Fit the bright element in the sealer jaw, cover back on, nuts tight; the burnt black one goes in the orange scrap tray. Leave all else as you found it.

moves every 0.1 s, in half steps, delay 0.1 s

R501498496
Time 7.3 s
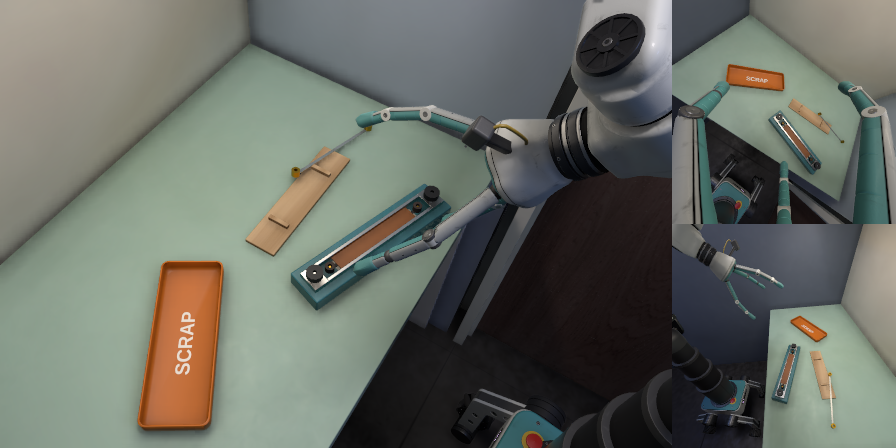C555 R524636354437574525540503592175t500404700i583548700m417548700e587547415

B501503501
B502512503
B503525506
B505538509
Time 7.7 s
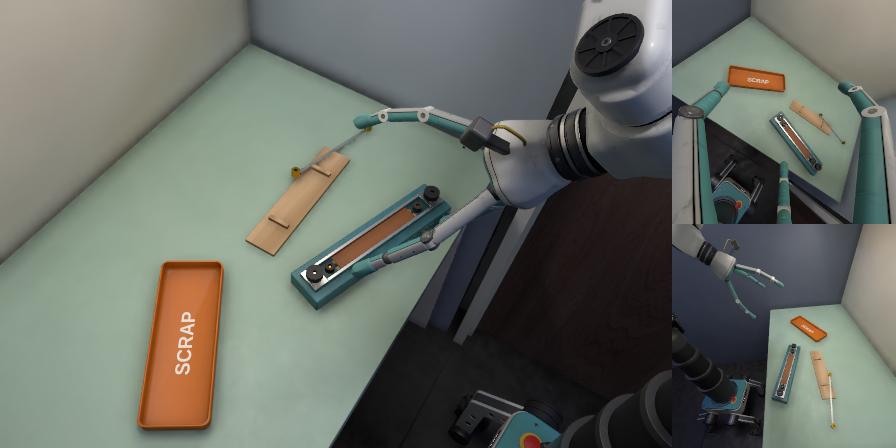C555 R522636352437574524539503592175t500404700i583548700m417548700e585547413

B507548511
B508556513
B509561515
R501498497 B509563516
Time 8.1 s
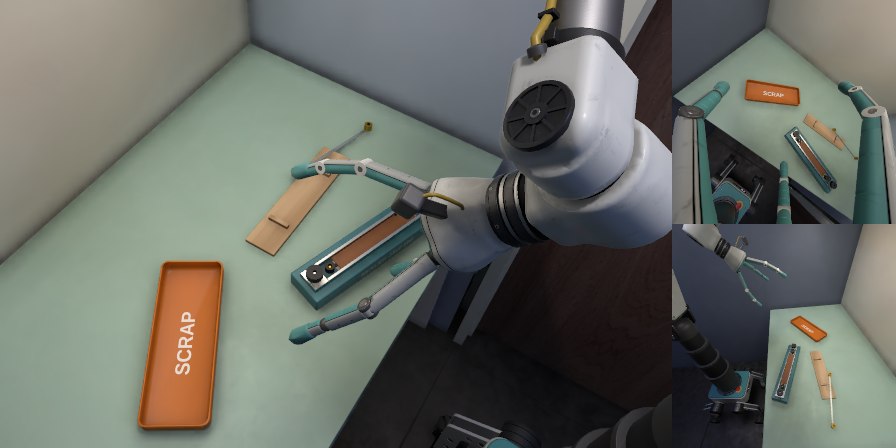C555 R504636331436574522536503593175t500404700i583548700m417548700e567548396

B509562516
B508560515
B508556514
B507549512
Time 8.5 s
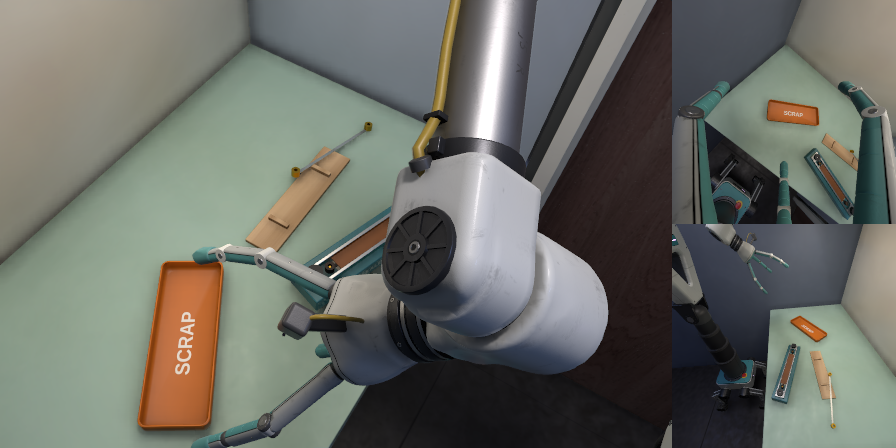C555 R484636306435574520531502595175t500404700i583548700m417548700e544548375

B506541510
B504530508
B503518505
hold
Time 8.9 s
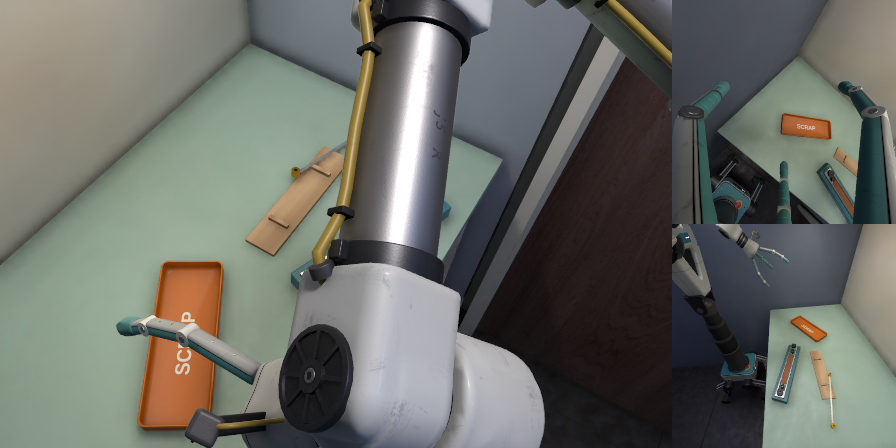C555 R472637290435574518529502596175t500404700i583548700m417548700e530547361

hold
hold
hold
hold
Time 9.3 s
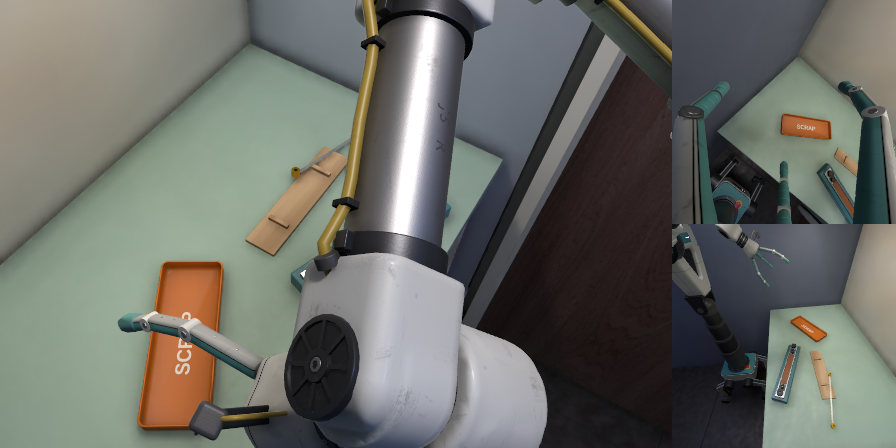C555 R473636292435574517529503596175t500404700i583548700m417548700e530547361

hold
hold
hold
hold
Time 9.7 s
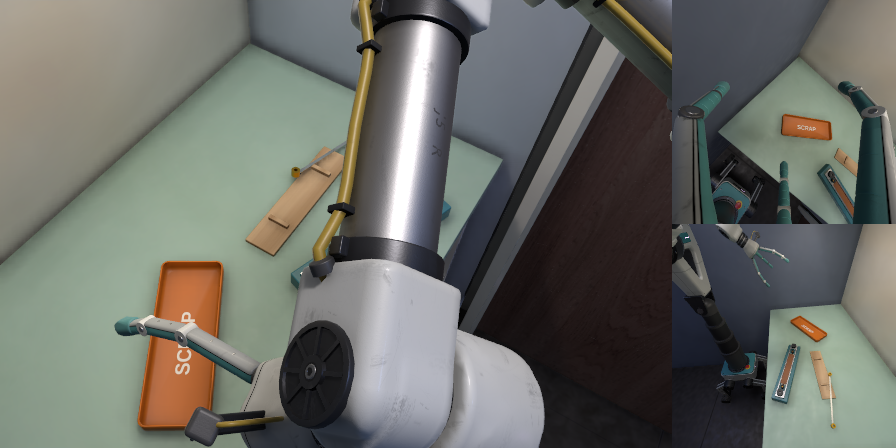C555 R473636291435574517529503596175t500404700i583548700m417548700e529547359

hold
hold
R500500500500502500500
R499502509496506499500
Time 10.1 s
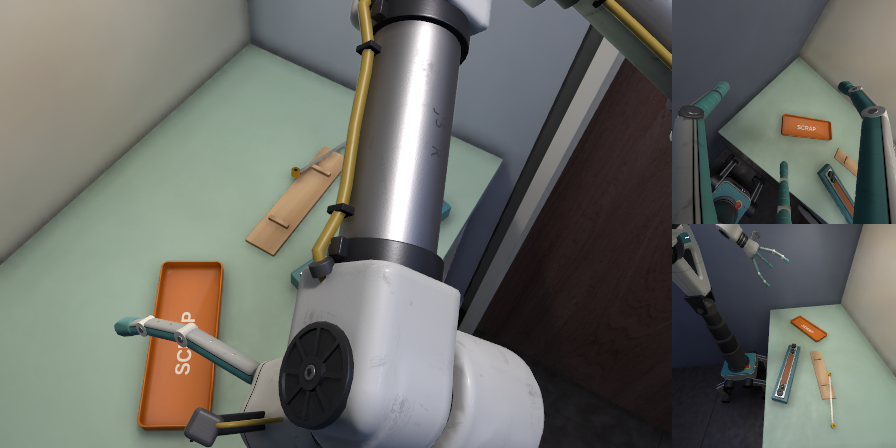C555 R473636291435574517529503596175t500404700i583548700m417548700e529547359

R496506525490514501500
R493514549484524501500e526514546
R491522573475534502500e537522561
R492532596468546500500e551528578
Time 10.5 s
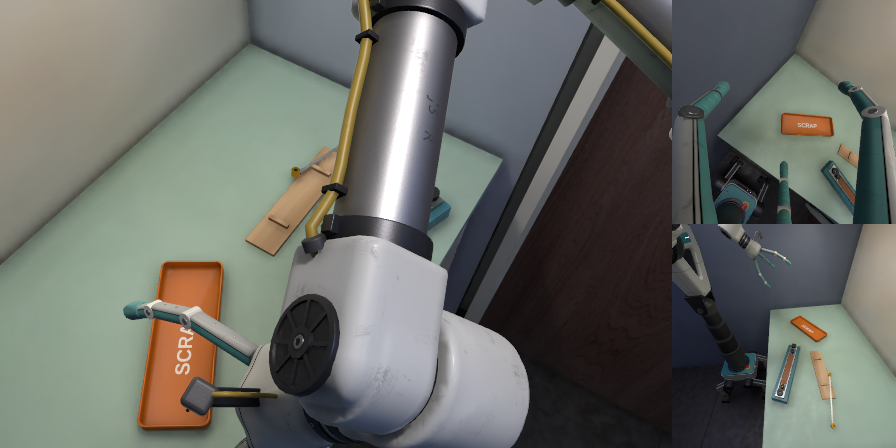C555 R472638296436575518536508593175t500404700i583548700m417548700e530549363

R497542615463556502500e562540591
R503552634456564502500e577550598
R514564647454572503500e589554603
R527574656452578501500e605560606
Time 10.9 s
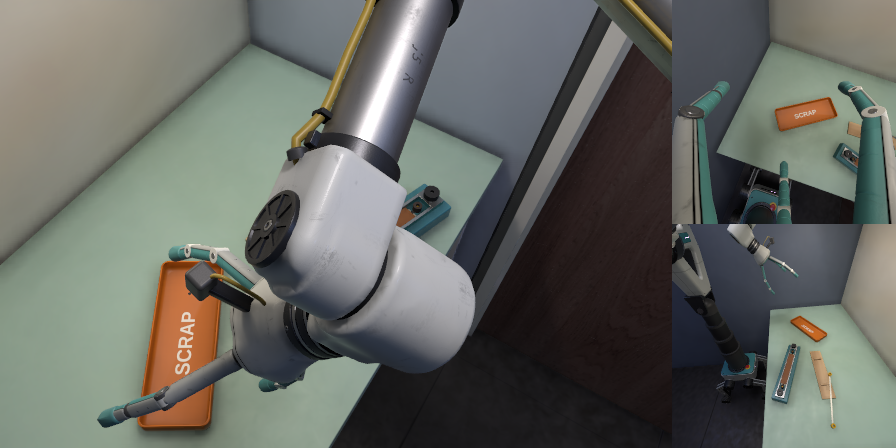C555 R471645314442578521562526574175t500404700i583548700m417548700e539554376

R541582659450582502500e615564598
R555590659450586502500e627568595
R571596654453586503500e634570586
R584598643454586503500e636564572
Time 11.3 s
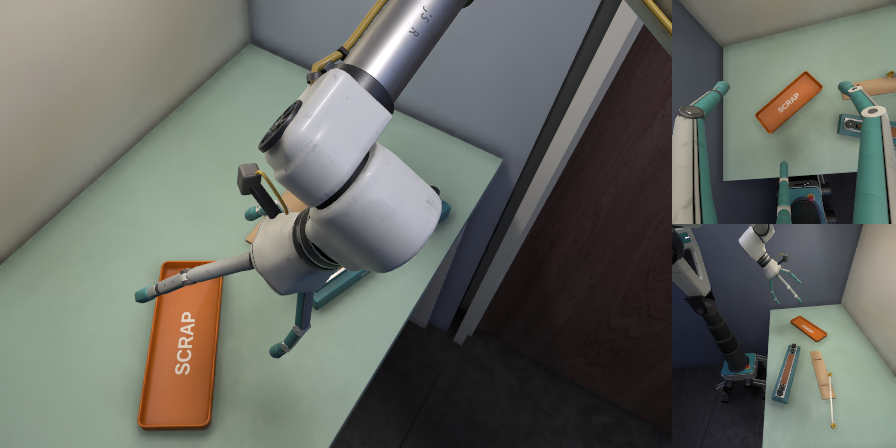C555 R478658340451584523585542531175t500404700i583548700m417548700e556564392

R591596628458582501500e634564560
R594590610463576502500e625556545
R593582593468568500500e617552534
R584570575473560501500e601542523
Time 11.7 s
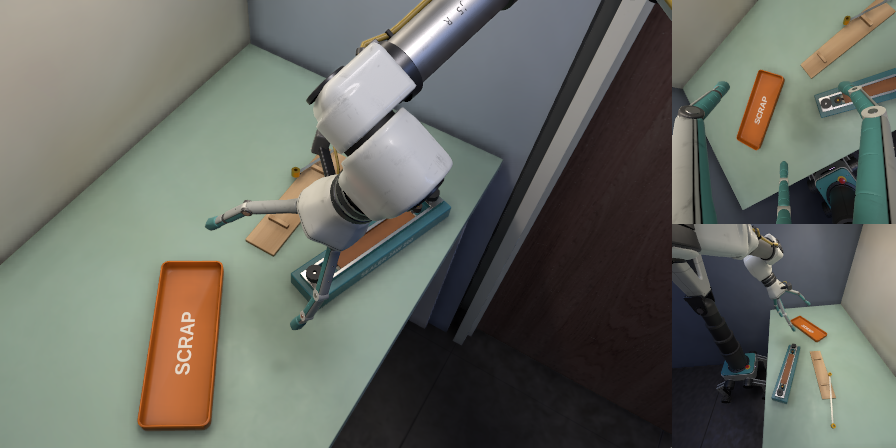C555 R492674361460589522588544482175t500404700i583548700m417548700e576573402

R572558558479550501500e584534516
R556542542485538499500
R538528525489524499500
hold
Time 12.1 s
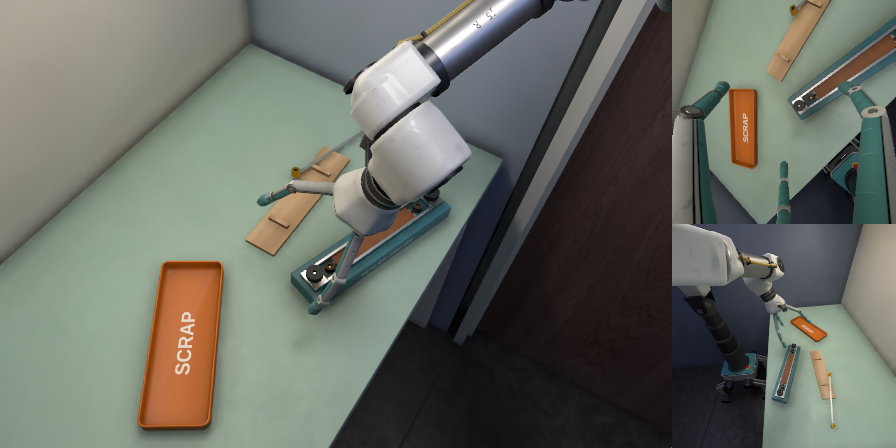C555 R503683370465591521579541455175t500404700i583548700m417548700e590579405

hold
R504500499500502500500
hold
hold
hold
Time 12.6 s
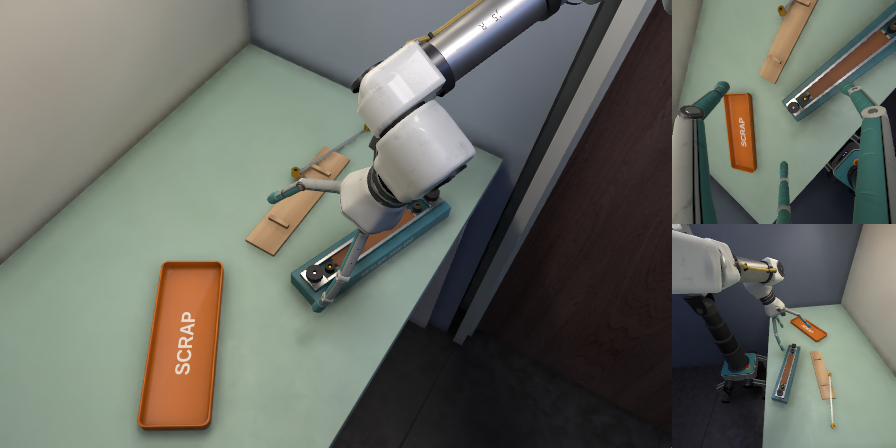C555 R505685372466592521578540451175t500404700i583548700m417548700e593580406

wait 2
R500496494
hold
R500494494
R500496494
R501496496
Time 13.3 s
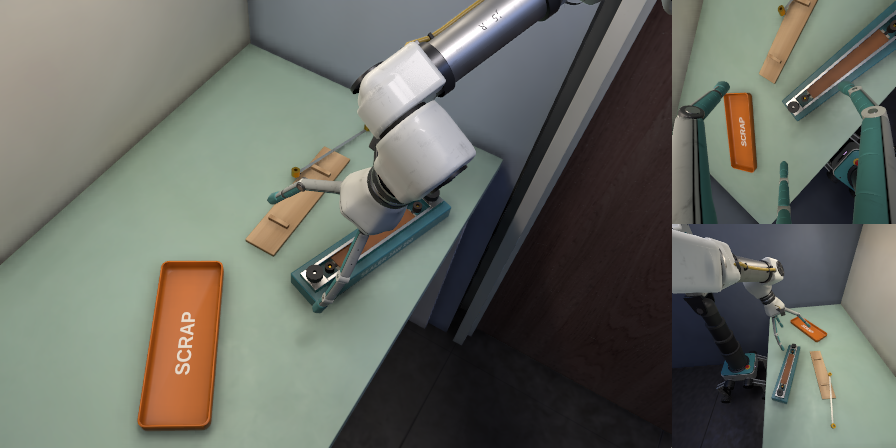C555 R505685371466592521578540451175t500404700i583548700m417548700e593580406

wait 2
R499504498494516500500t500504500i496498500m504498500
R497510499484536501500t500510500i491495500m509495500
R494518502473564501500t500512500i490494500m510494500e492520501
R491526503465586501500t500511500i491495500m509494500e488524502
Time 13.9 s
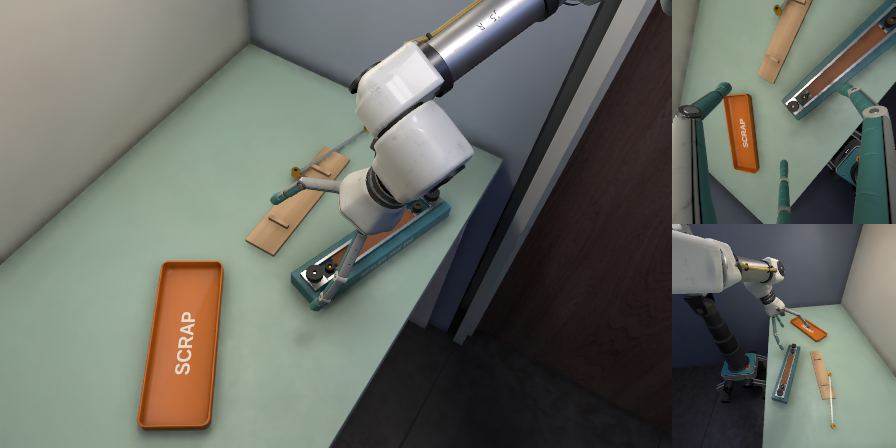C555 R505685371468592521574538445169t500409700i578545700m422545700e592581406

R489530504460606499500t500511500i491495500m509495500e478528499
R489536504457618498500t500511500i491495500m510495500e476532498
R487536504459626497500t500511500i491495500m510495500e478534499
R487538506462630494500t500511500i491494500m509494500e473538496
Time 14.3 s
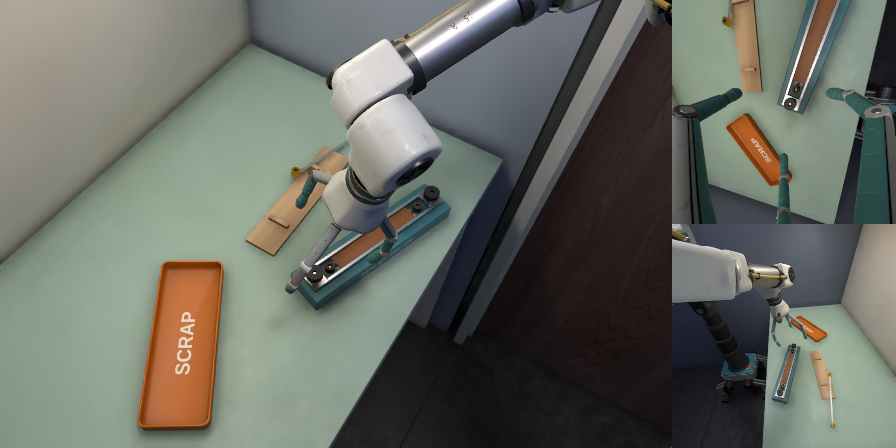C555 R504690372477596515536523409139t500425700i566538700m435538700e588585406

R487538504466632492500t500511500i490494500m509494500e471538495
R487540506471632489500t500511500i490494500m510494500e471536495
R487536504475624487500t500511500i490495500m510495500e466530492
R489534504480614486500t500511500i490494500m510495500
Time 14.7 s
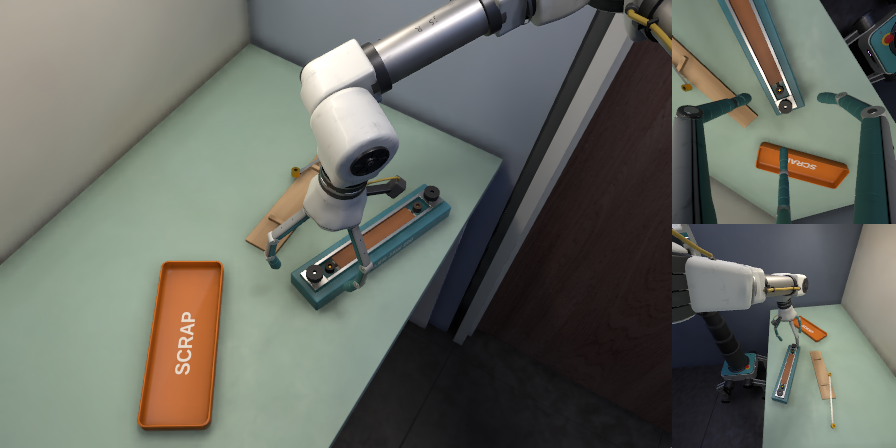C555 R503697372490599507468504405110t500440700i553531700m447530700e583590405

R492536501485588488500t500511500i490494500m510494500
R496540501493562492500t500512500i490494500m510494500
R499542498496534495500t500512500i490494500m510494500
R500540500t500512500i490494500m510494500
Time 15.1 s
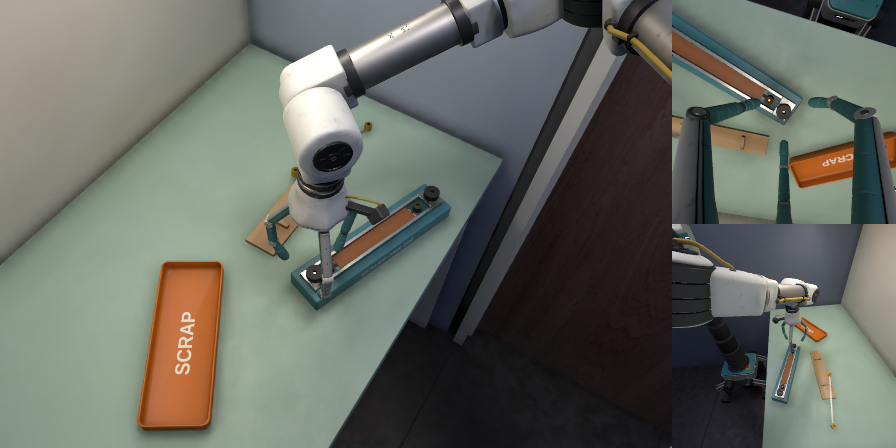C555 R502703373499600501424500435080t500455700i541523700m460523700e578595403

R501530497t500511500i489494500m511494500
Rt500506500i495497500m505497500
Rt500503500i495498500m504498500
Rt500508498i490495498m510494498
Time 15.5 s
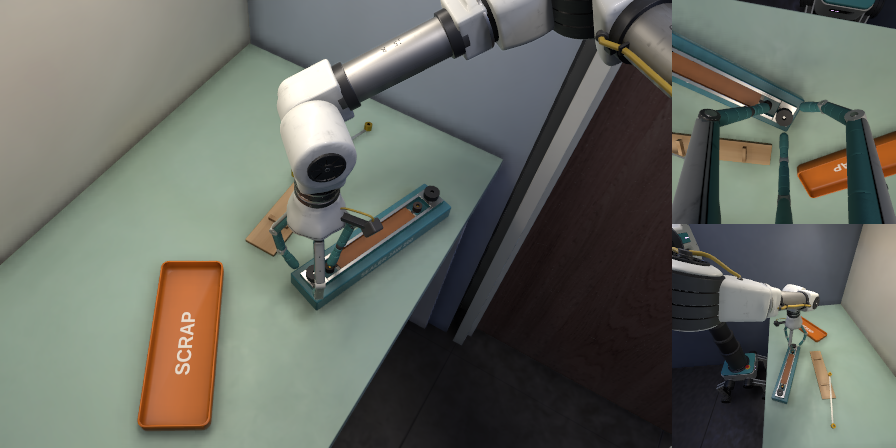C555 R502708373500600500420500440053t500469700i529516700m471516700e576598403

Rt500501500i498499500m502499500
hold
Rt500501501i499499501m501499501
Rt500505500i496497500m504497500
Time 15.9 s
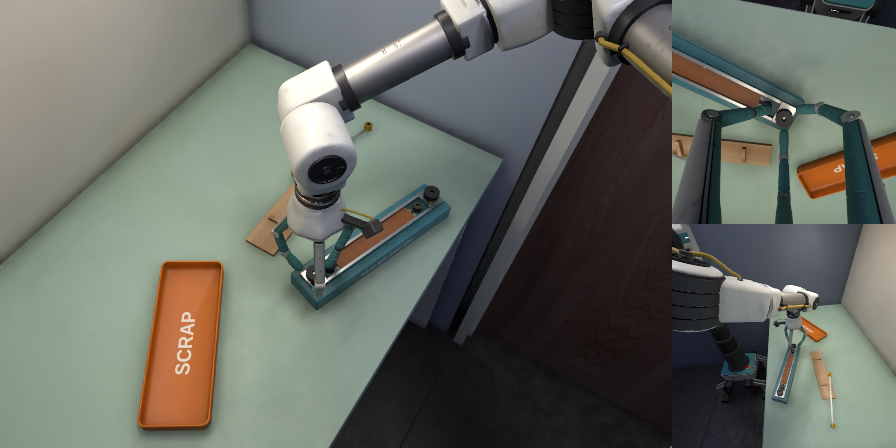C555 R502709373500600500420500440045t500471700i525515700m475514700e576598403

Rt500506500i495497500m505497500
Rt500506500i495497500m505497500
R499496498500498500500t500505500i495497500m505498500
Rt500506500i495497500m505497500
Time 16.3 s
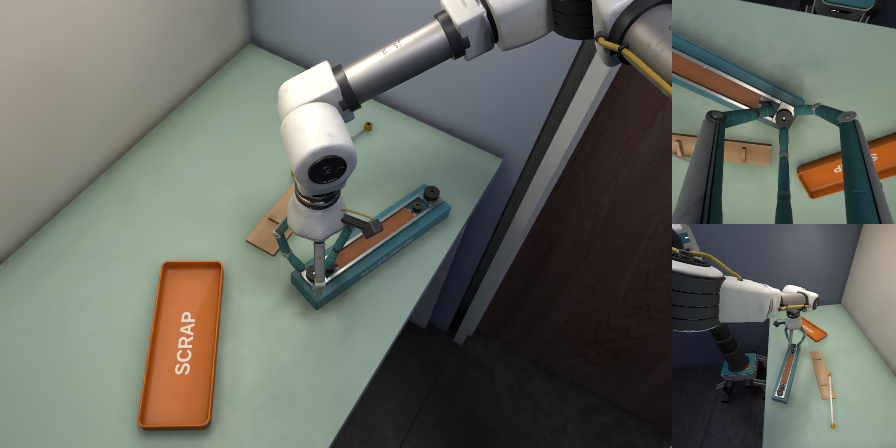C555 R502709373500600500420500440033t500477700i520511700m480511700e576598403

R499496498500496500500t500505500i495497500m505497500
R501498497500494500500t500501500i495497500m505497500
Rt500504498i495497498m505497498
R501498497500494500500t500512496i487493495m513493495
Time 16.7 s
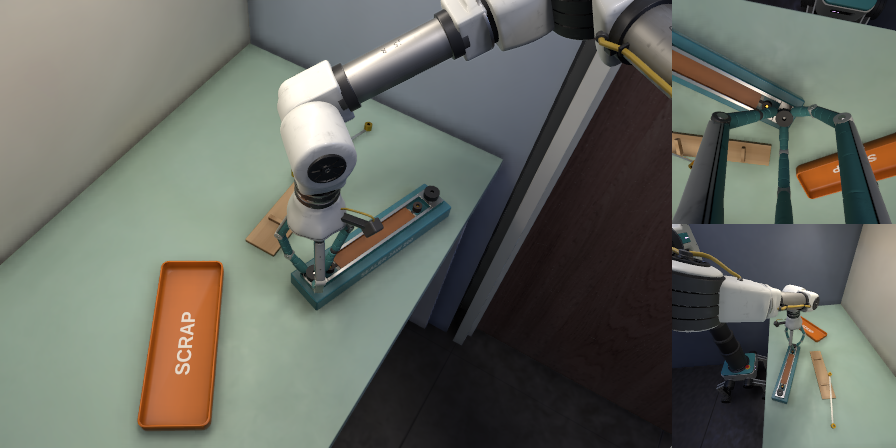C555 R502709373500600500421500439024t500481700i516509700m484509700e576598403

R501498497500492500500t500518494i479488491m521489491
R501498497500492500500t500519493i477487490m523487490
R499498496500486500500i478486490m523487490
R499496496500468500500t500512497i485490494m517491494
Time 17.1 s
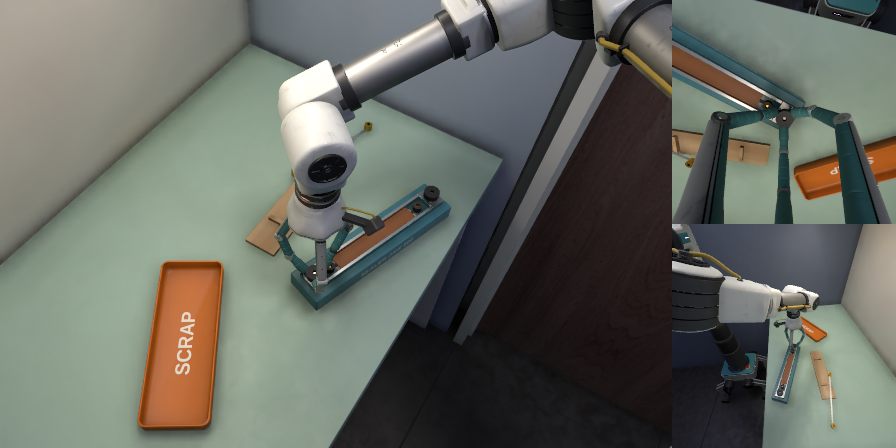C555 R502709373500600500424500436021t500483699i515509699m485508700e577598403

R499496496500446500500t500512497
R501496496500434500500i485489494m517493494
R501496496500436500500t500513496
R501498496501454502500
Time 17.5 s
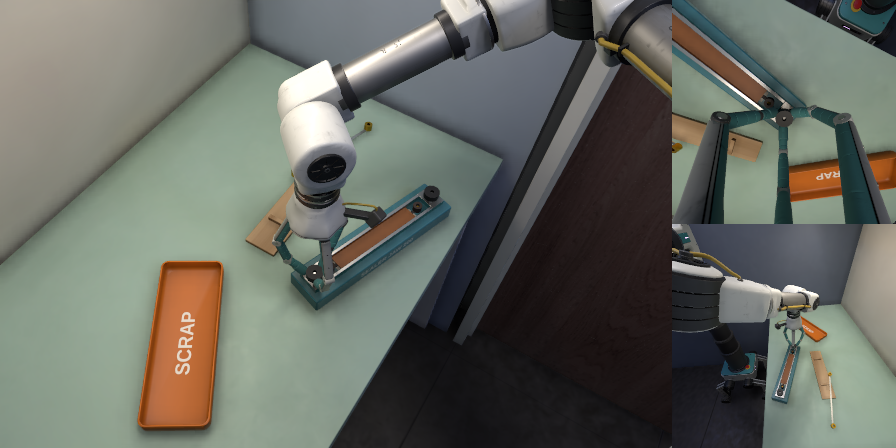C555 R502709373501600500440500420022t500483699i515509699m485507699e576598403

hold
hold
R501496497500496500500t500515495i483489493m519492493
Rt500514495i484489493m518492493
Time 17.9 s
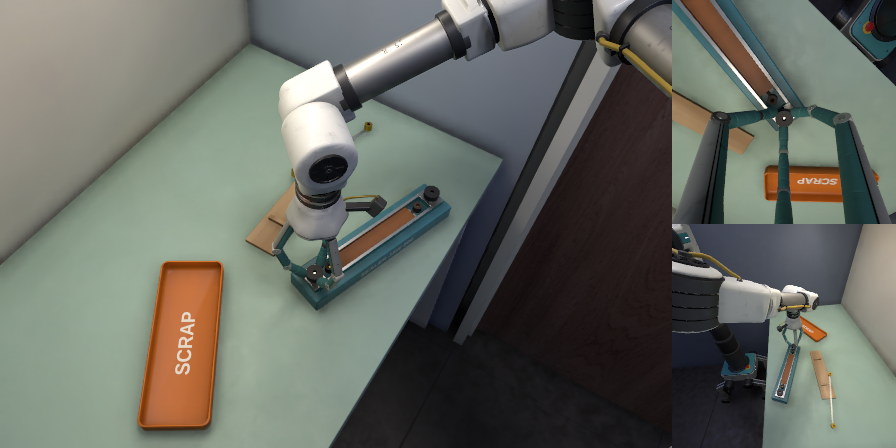C555 R502709373500600500457500410022t500483699i515509699m485508699e577598403

Rt500516495i481488492m520491492
Rt500513496i484489493m518492493
R501496496500492500500i485490494m517492494e496494499
R501496496500452500500
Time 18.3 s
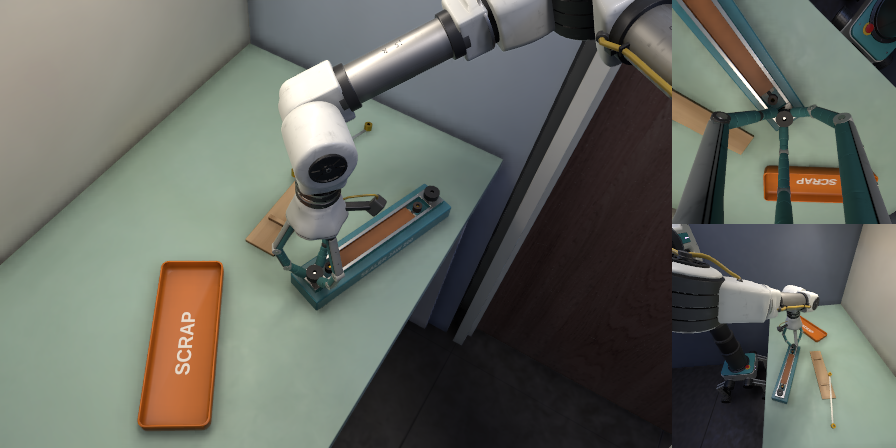C555 R502709373500600500457500410022t500483699i515509699m485508699e577598403

R501496496500406500500t500512496
R501496496500368500500
R501496496500350500500t500513496i484489493m518492493e500496500
R501496497500342500500i485490494m517493494
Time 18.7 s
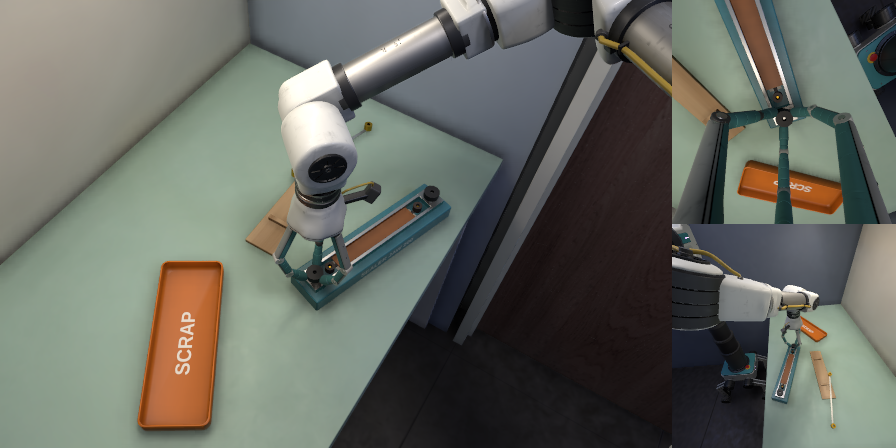C555 R502709373500600500494500400022t500483699i515509699m485508699e576597403

R501496497500340500500i484489493m518492493
R501496497500340500500t500515495i481488492m520491492e496494499
R501496497500340500500t500517495i479486491m523489491
R501496497500338500500t500518494i478486490m524489490
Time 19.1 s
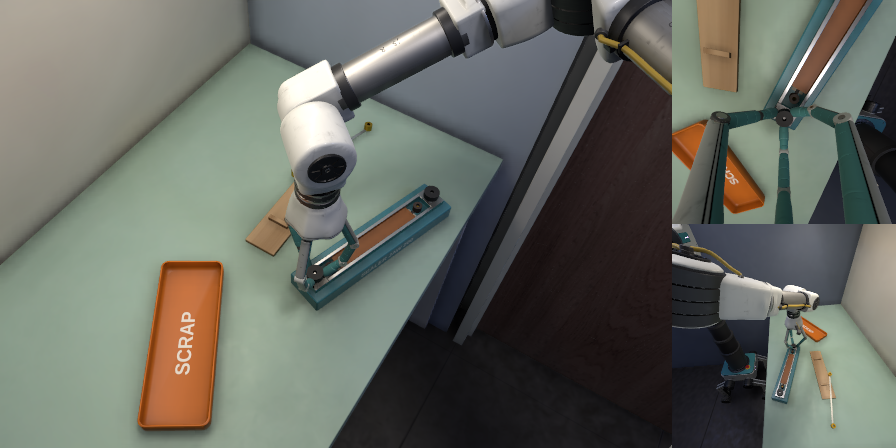C555 R502709373500600500571500430022t500483699i515508699m485508699e576596403

R501496497500338500500
R501496497500338500500e503494501
R501496497500340500500
R501496497500340500500
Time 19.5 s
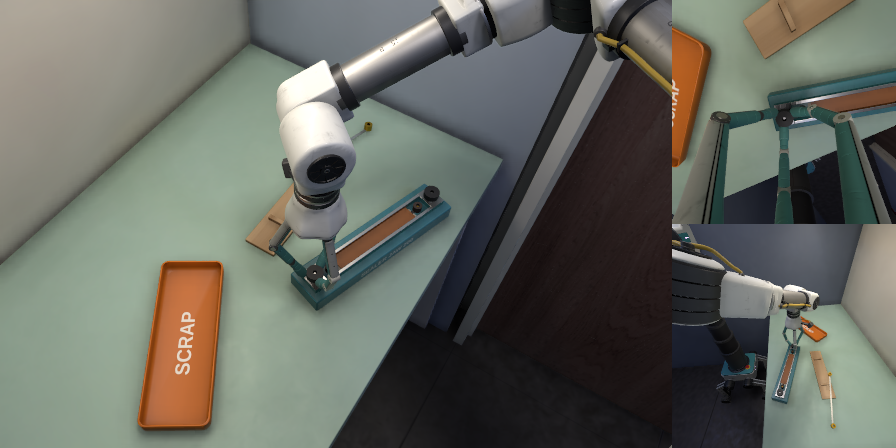C555 R502709373501600500600499509021t500483699i515508699m486509699e575595403

R502496499500338500500i477488490m523487490e503494501
R502496499500338500500
R500496500500338500500
R499496498500340500500i477489490m523486490
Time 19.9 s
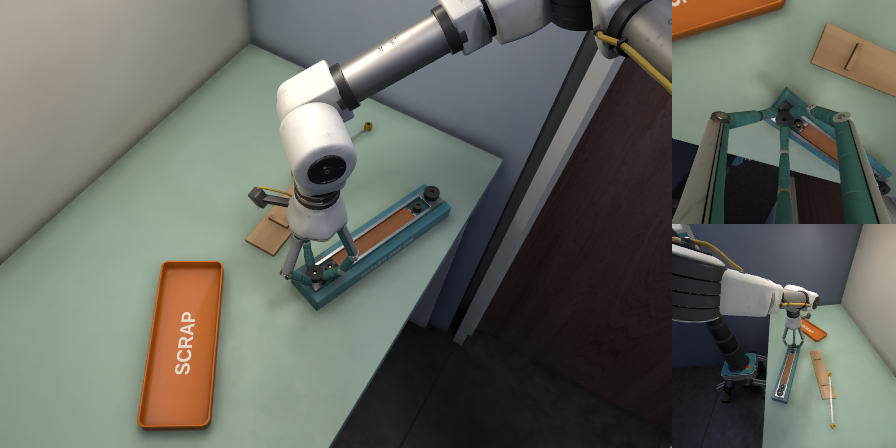C555 R502709373500600500558499582021t500483699i515507699m486509699e575594403

R501496497500340500500e500496500
R501496497500338500500
R501496497500338500500
R501496497500338500500e500496500
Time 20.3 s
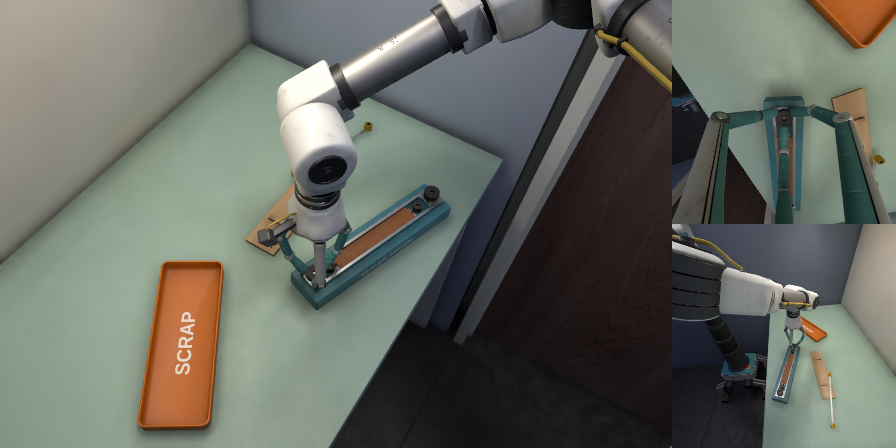C555 R502709373500600501475499597021t500483699i515508699m486509699e574594403

R499496498500342500500
R499496498499354498500
R499496498499372498500i477489491m523486490
R499496498500412500500
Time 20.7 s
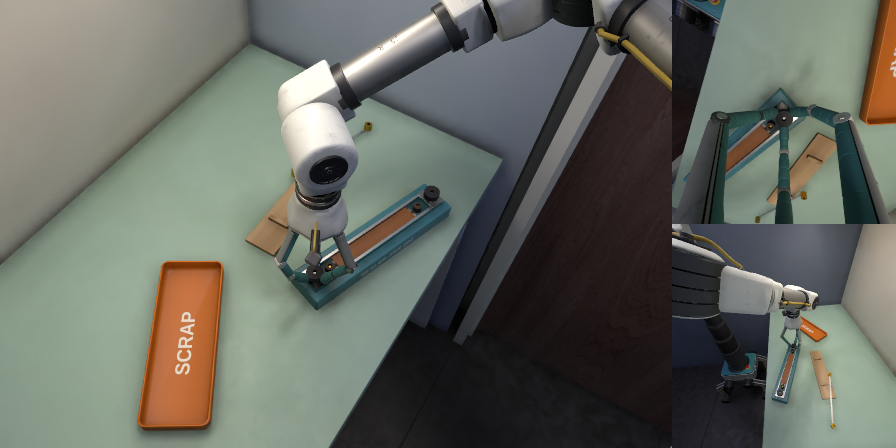C555 R502709373500600500411500545021t500483699i515508699m485509699e574593403

R499496498500450500500
hold
hold
hold
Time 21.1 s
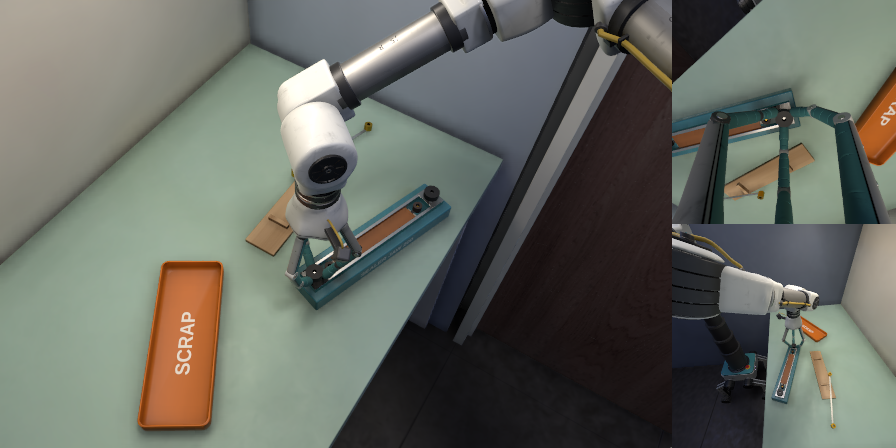C555 R502709373500600500400500509021t500483699i515508699m485508699e574593403

hold
Rt500513496i482492494m517489493
Rt500504499i494497498m506496498
R501496497500502500500t500499500i501500500m499500500
R501496497500504500500t500499500i501501500m499501500
R501496497500506500500t500499500i501501500m499501500
R501496496500514500500t500498500i501501500m498501500
